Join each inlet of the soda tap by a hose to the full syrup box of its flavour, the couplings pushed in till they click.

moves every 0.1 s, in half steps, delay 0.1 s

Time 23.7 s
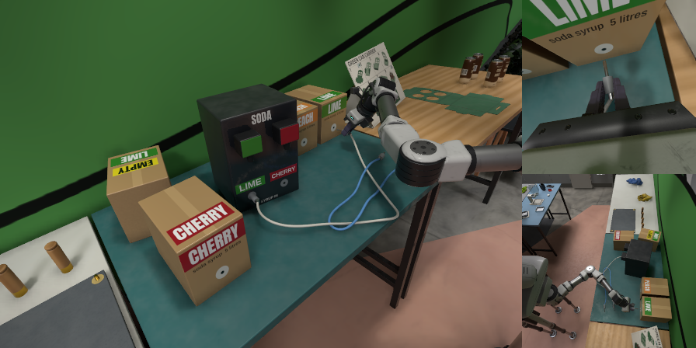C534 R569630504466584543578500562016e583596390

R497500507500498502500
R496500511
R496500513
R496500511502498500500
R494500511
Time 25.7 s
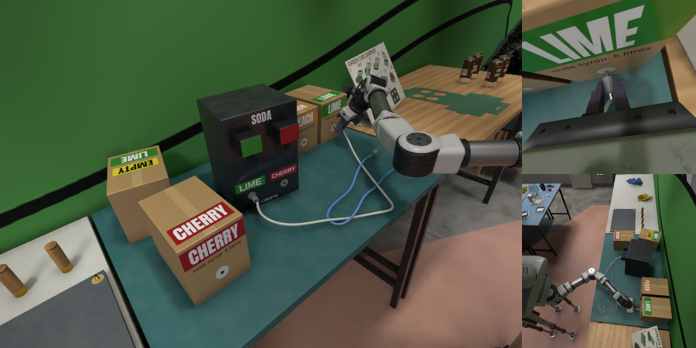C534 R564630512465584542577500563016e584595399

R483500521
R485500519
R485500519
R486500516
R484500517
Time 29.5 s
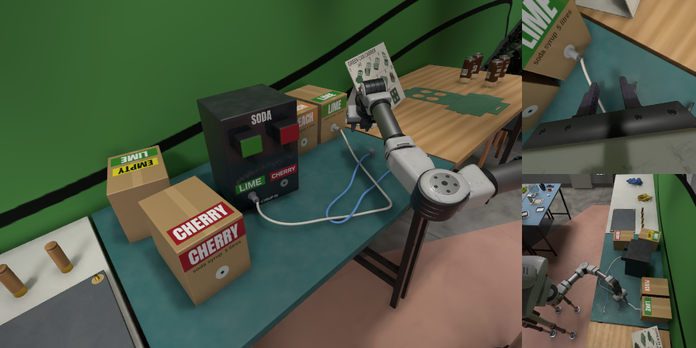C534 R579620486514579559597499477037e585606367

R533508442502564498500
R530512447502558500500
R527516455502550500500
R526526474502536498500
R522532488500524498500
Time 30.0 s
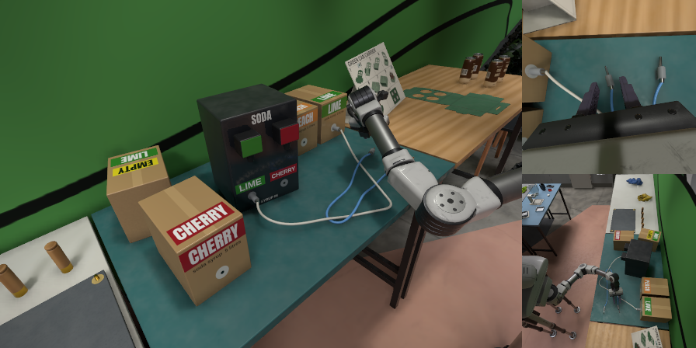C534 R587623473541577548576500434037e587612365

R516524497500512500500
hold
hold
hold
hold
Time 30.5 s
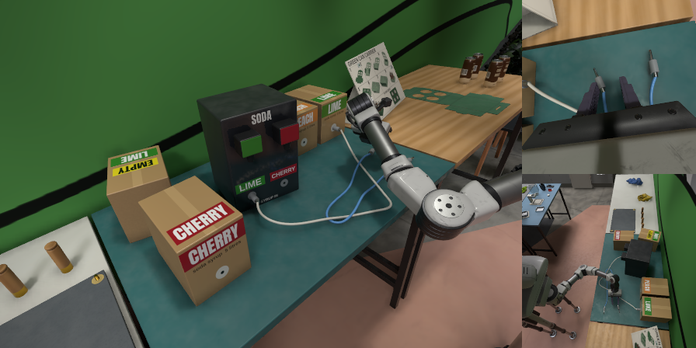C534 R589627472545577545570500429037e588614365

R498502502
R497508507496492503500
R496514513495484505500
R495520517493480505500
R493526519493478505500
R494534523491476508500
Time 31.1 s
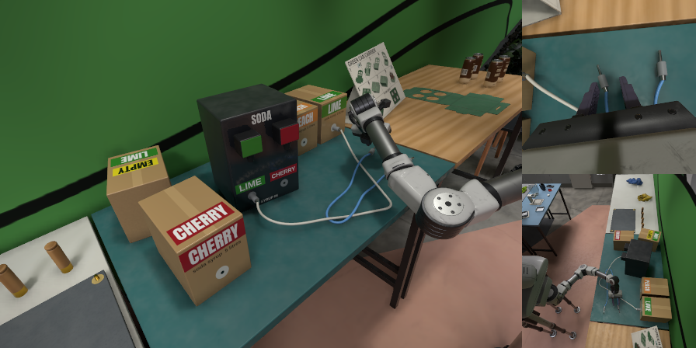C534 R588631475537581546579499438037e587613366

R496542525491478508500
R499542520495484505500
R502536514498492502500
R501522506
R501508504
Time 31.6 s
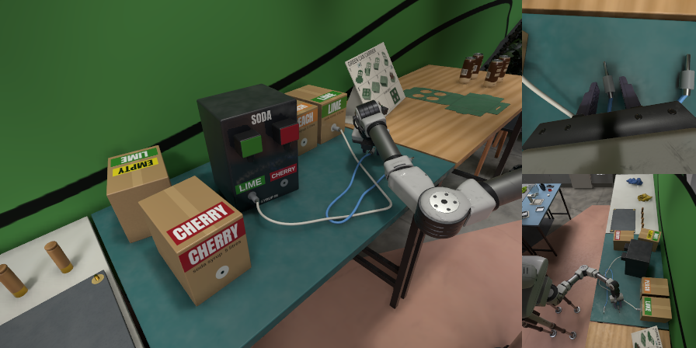C534 R588640480528584546585500448037e587614367

hold
R500500500500498500462
hold
hold
hold
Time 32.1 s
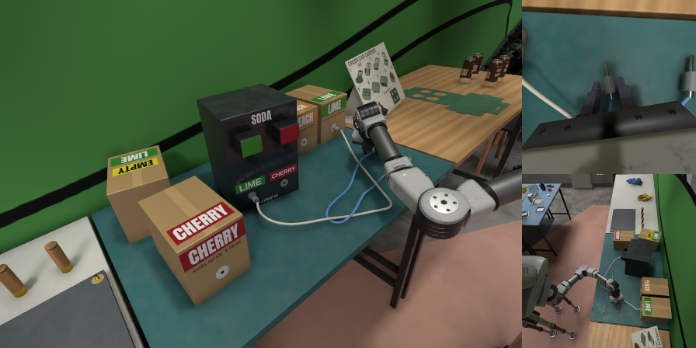C534 R588640480528584546586500449017e587614367

hold
hold
R500496500
R498476498
R493454497
R489440494
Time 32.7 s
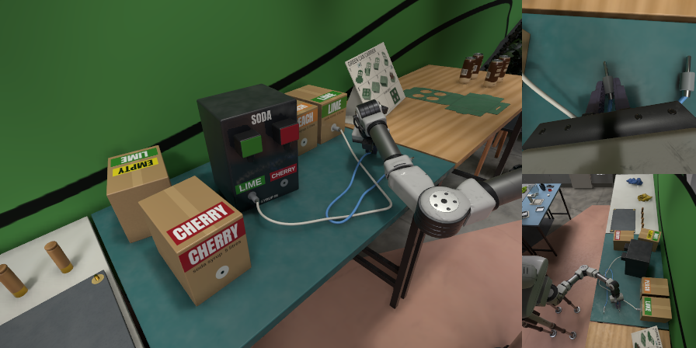C534 R588637480528584546586500449016e587613367

R487440492
R489460494
hold
hold
hold
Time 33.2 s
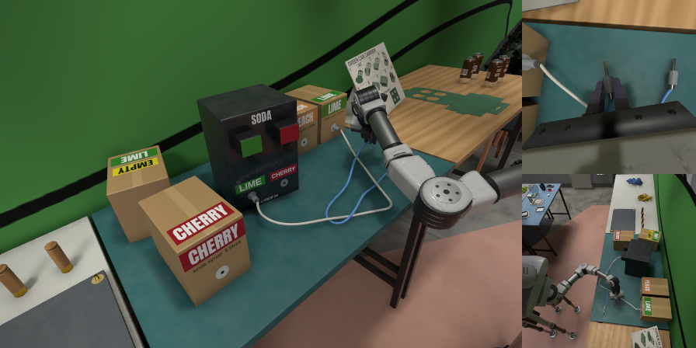C534 R585627478528584546586500449016e586607368

R492480491498500502500
R483456482498498502500
R474426474500494502500
R471410472502490502500
R469396469501488504500
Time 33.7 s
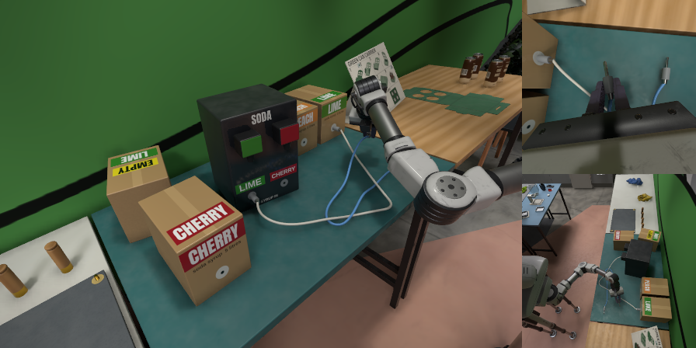C534 R581614474525584548588501452016e585600365

R466390467501486504500
R466386463501484504500
R463388459501482504500
R458390456501480506500
R452396451503478506500
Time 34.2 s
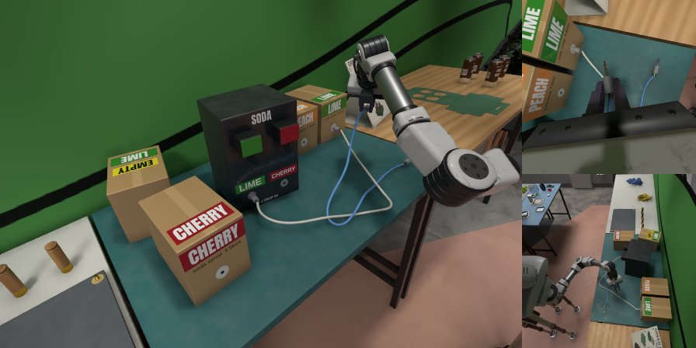C534 R572586464515585551593505465016e586583360

R444406442503476506500
R436418431503472508500e518460463
R427436423504466510500
R419456414504462510500
R412480409504460510500
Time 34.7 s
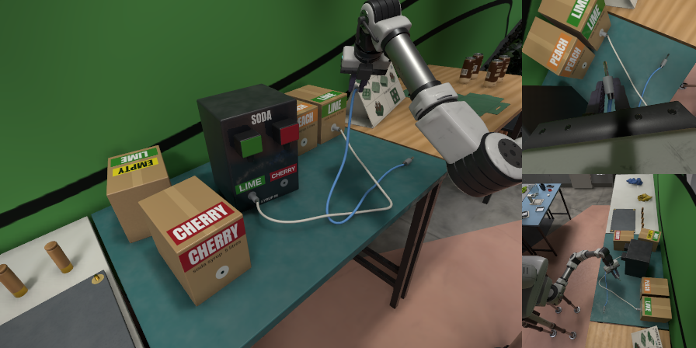C534 R556567446496583556599512491016e591574350

R412502407504460512500
R415530412504460512500
R420552420504464510500
R429576435503470508500
R435594448501476508500
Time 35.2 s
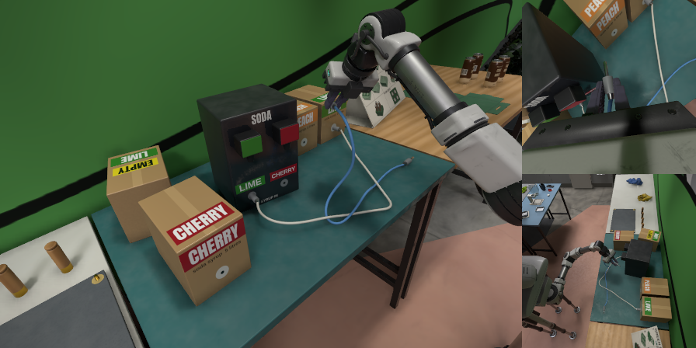C534 R535576425471580553596519523016e597580336

R443604461501480508500
R448608466501484506500
R453612471503486504500
R455614475501486504500
R456614481501488506500e513574494
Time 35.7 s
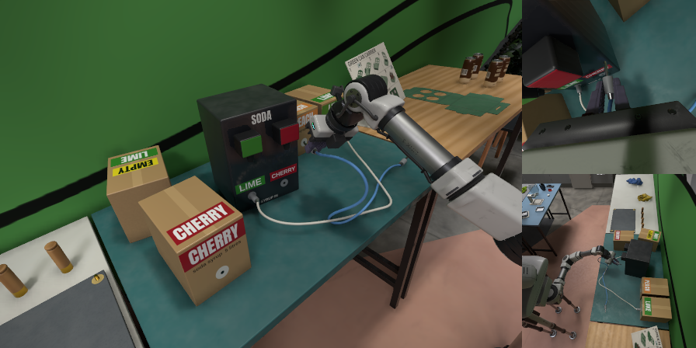C534 R522603417460578548590523537016e602597329

R457610483501488506500
R461600486503490504500
R466586487501492504500
R474566492501494504500
R482546499
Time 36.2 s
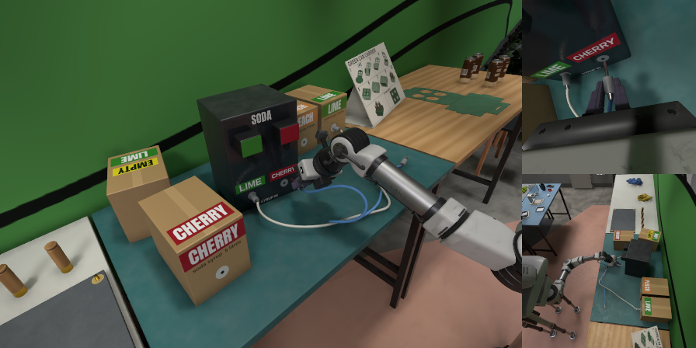C534 R513627413454576545586526544016e604611330

R490524502
hold
hold
hold
R498500502
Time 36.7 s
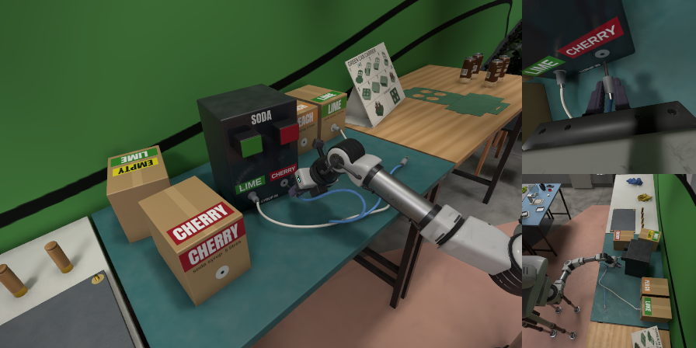C534 R512630413453576545586526544016e604612330

R495500507502498500500
R493498509504498501500
R494498511
R494500511502498502500
R494500513502498502500
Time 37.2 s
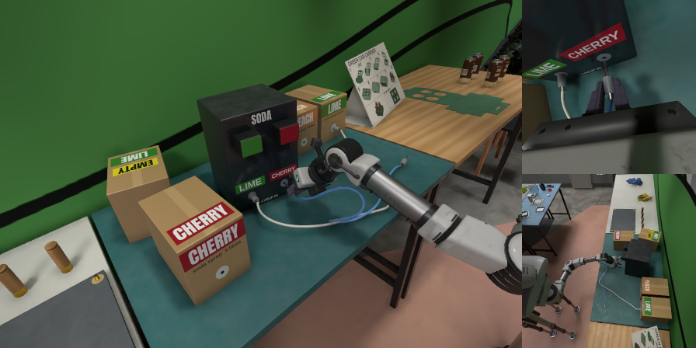C534 R510630415452575546585526546016e603613332

R494500511
R493500509
R494500511
R494500511
R494500511
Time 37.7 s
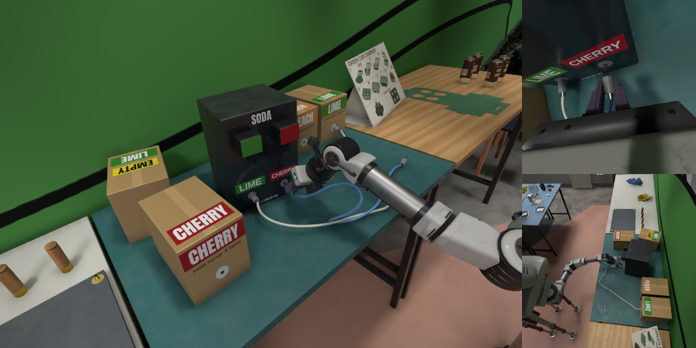C534 R509630418452575546585526547016e601612334

R496500511
R494500511
R492500513
R490500516
R492500513
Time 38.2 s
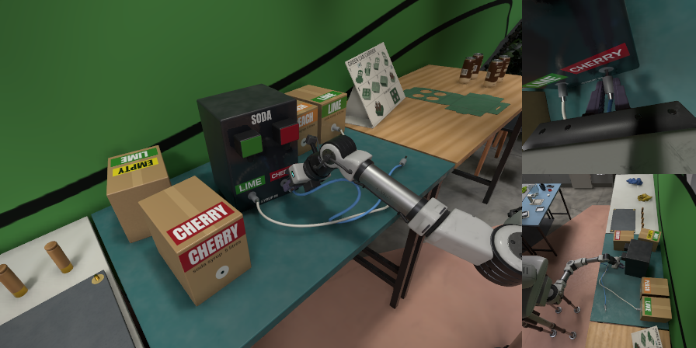C534 R508630420452575546585526547016e600612336

R490500516
R489500518
R487500520
R487500522
R489500520
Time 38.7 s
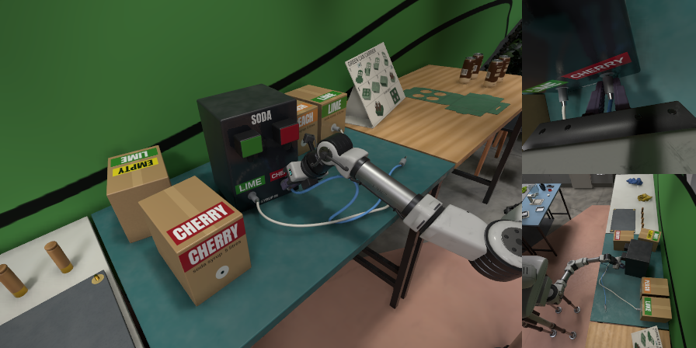C534 R506630423452575545585526546016e598611338

R489500518
R487500520
R487500520
hold
R490500516
R492500511
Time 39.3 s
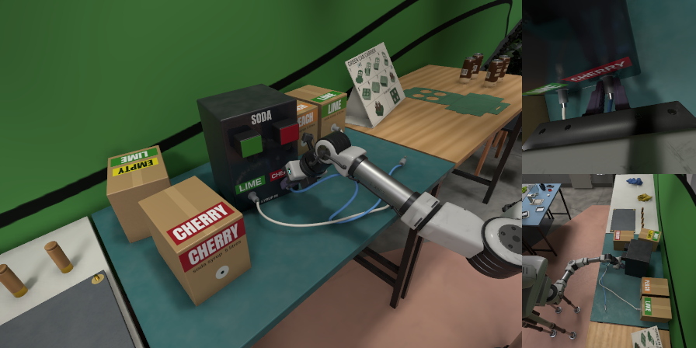C534 R506630423453576545585525546016e598610338

R493500509
R497500505
R498500500
R500500500
hold
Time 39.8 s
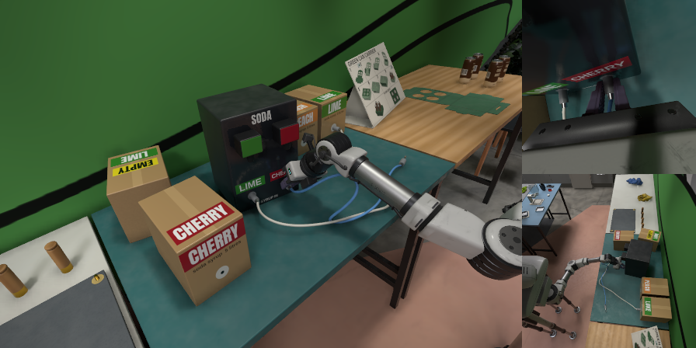C534 R506630423452575545585526546016e598611338

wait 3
R500500498
R499498496
hold
hold
R499498496500500502521
hold
hold
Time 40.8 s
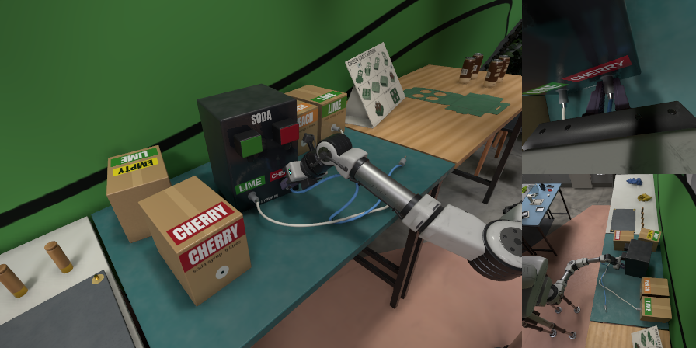C534 R506630423452574546585526546016e599611337

hold
R500500500
hold
R502496500
R513478492
R529464489499498496500
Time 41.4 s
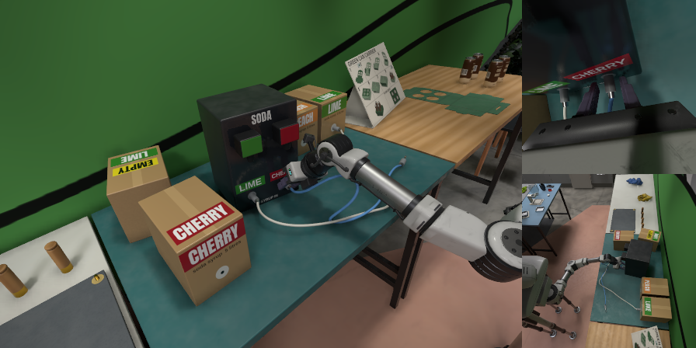C534 R506629422451574546584527547037e599611336

R559470503493494483500
R589490524487492470500
R614504542484502466500
R631510544489516471500
R640504540499536480500
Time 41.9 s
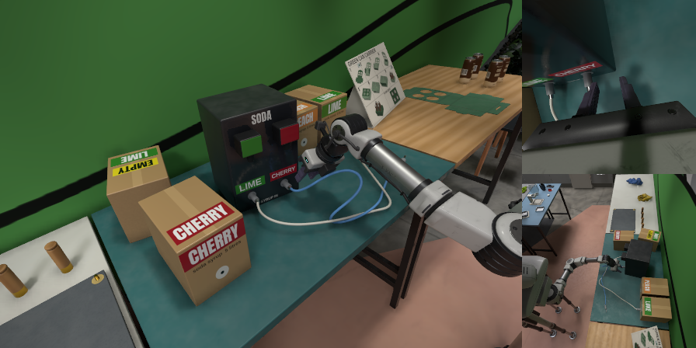C534 R526625427465585539588515546037e598604336

R644496536506552487500e519530481
R644490538511562490500e518538487
R642490542511564490500e510538500
R641492548509564491500
R642494550509564491500
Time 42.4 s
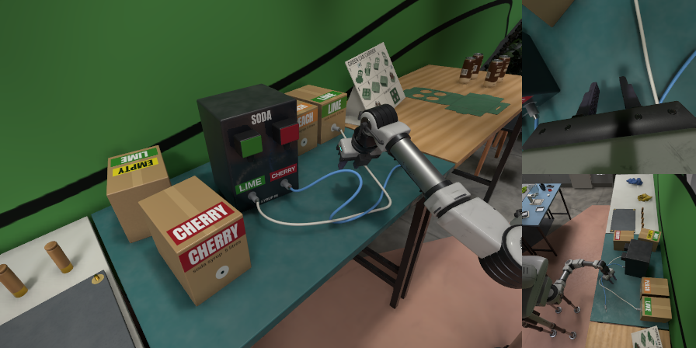C534 R561624437495585553600504503037e602612333

R643494548509564491500
R641496544511564492500
R628500542511558492500
R609508537509550492500
R582518531505534495500
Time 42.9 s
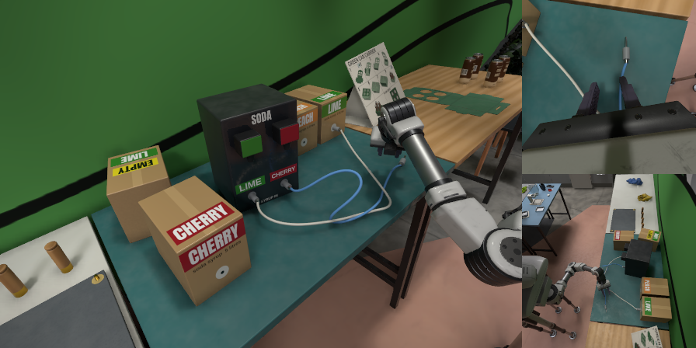C534 R594623448528580554588501453037e599618341

R552526524504520497500
R525518514502510498500
R509508505
hold
R500500500
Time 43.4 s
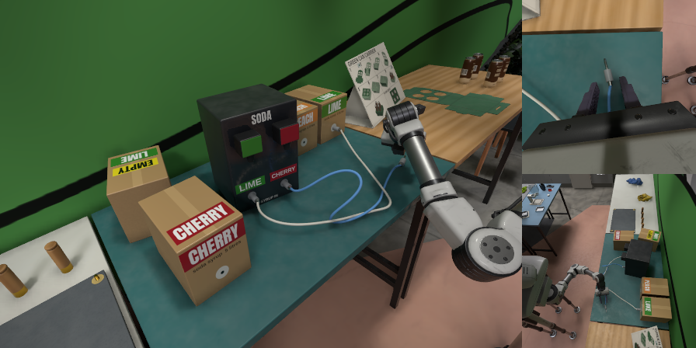C534 R604627453536578551581500442037e598621344

hold
hold
hold
R498500502
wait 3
R508516509500498500500
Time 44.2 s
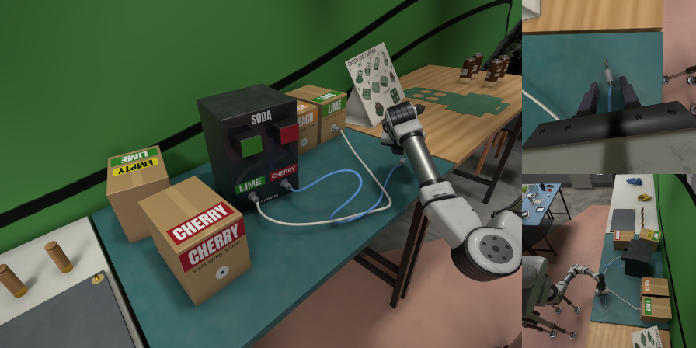C534 R603627453536578551581500442037e598621344

R513534520500496500500
R517548528498494500500
R516552526
R513546520
R508534513
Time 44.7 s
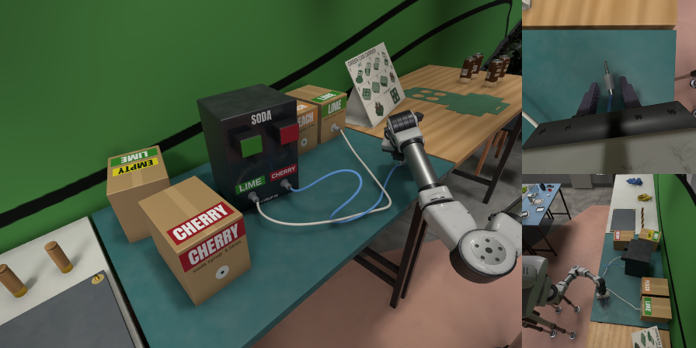C534 R607637459535579551583500444037e599626346

R503518506
hold
R500500500
R500498500500498500462
hold
hold
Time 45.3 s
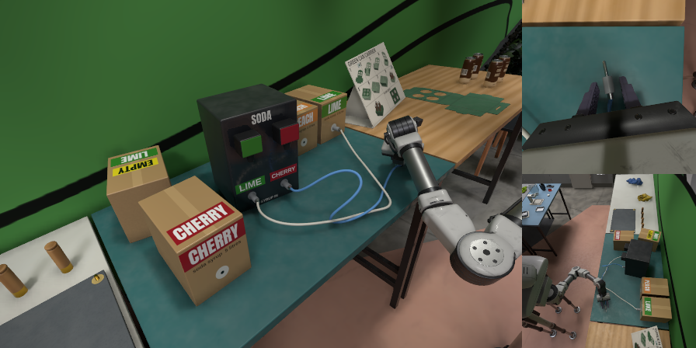C534 R607640459534579551583500445037e600627346

hold
hold
hold
hold
hold
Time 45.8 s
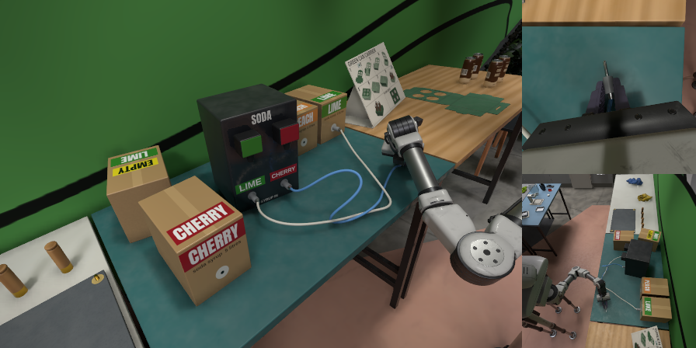C534 R607640459534579551583500445016e600627346

R500496500
R498478498
R493456495
R489442492
R486440490
R491460493
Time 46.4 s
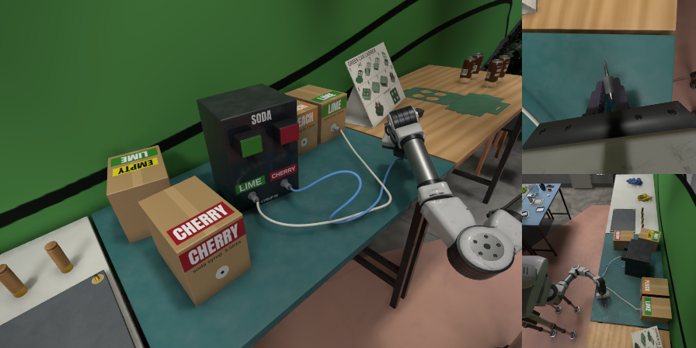C534 R605629458534579551584500445016e597621347

hold
hold
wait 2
R488480488500498502500
R474460476500496502500
R459436460499492504500
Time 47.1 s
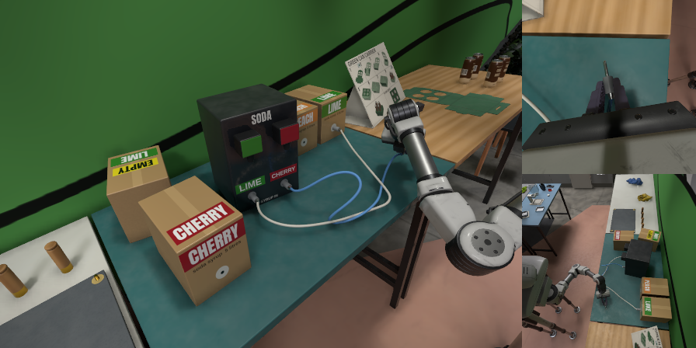C534 R604625456533579552584500446016e596618345

R450424453499488504500
R441412447499484506500
R436410441499482506500
R431410438497482507500
R429412435497480507500
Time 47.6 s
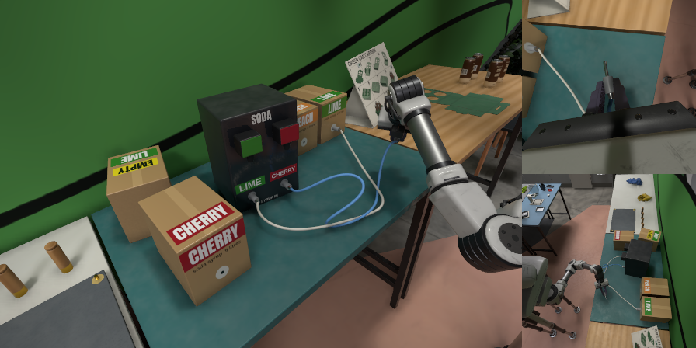C534 R590604443524580555590504456016e597605337

R426418431497478509500
R421426428498478511500
R417436422498478511500
R412442421497476509500
R409452415498474511500
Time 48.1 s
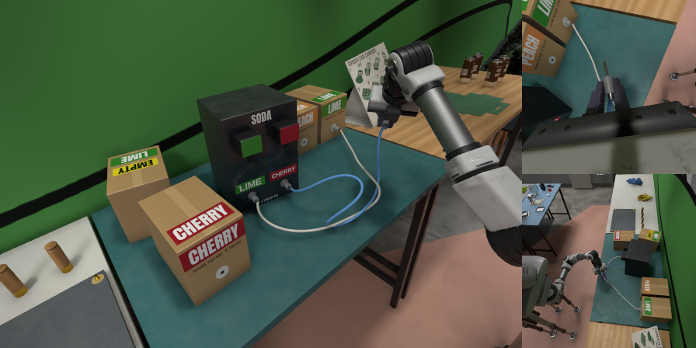C534 R571585425508582557596510473016e601592329

R409460413498472511500
R406472410498472511500
R404478408498472511500
R402486406498472512500
R402490406496472513500
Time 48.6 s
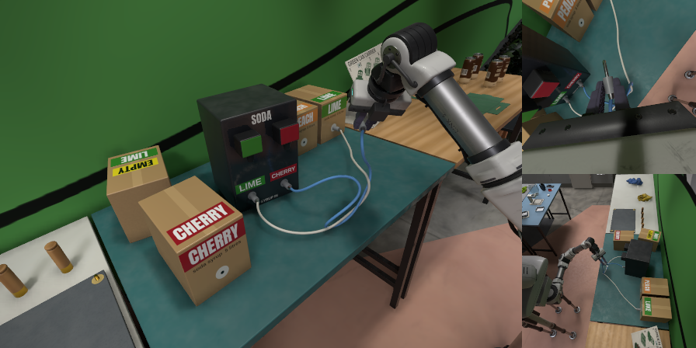C534 R548577402488582555598517496016e606587324

R404498406496472513500
R404502406496470513500
R403506404498470512500
R403510404496472511500
R404518406496472511500
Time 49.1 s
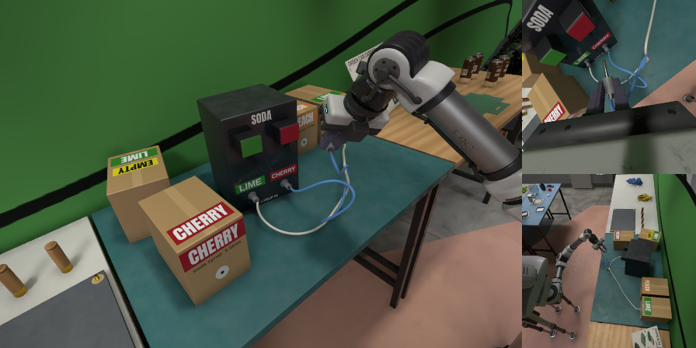C534 R524577379467581549594526520016e609584322

R406528408496472513500
R411542411496474513500
R413556415496476511500
R419570424496478511500
R426584429498478511500
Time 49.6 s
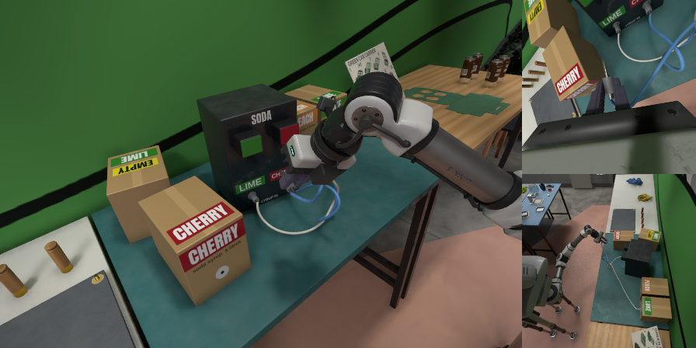C534 R502587357451578538585534540016e607588323

R433592434497480509500
R438600439497482509500
R440604445497484509500
R443604450497486509500
R449596458497488507500
